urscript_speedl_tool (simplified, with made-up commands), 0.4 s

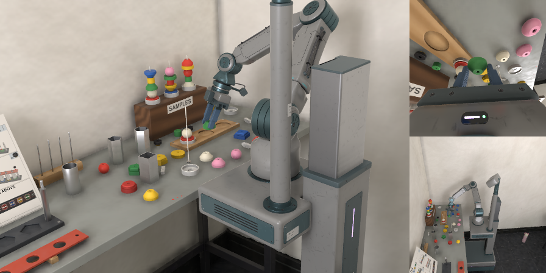R -21 694 1783, -38 91 -17, 38 -1 -92, 43. Base. Camera 789, -2 39 92, 100 5 0

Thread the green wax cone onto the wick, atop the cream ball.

speedl(in_tool([-0.120, -0.106, -0.138, 0.00, 0.01, 0.00]), a=5)
rq_move(178)
set_base([0.000, 0.000, 0.000])
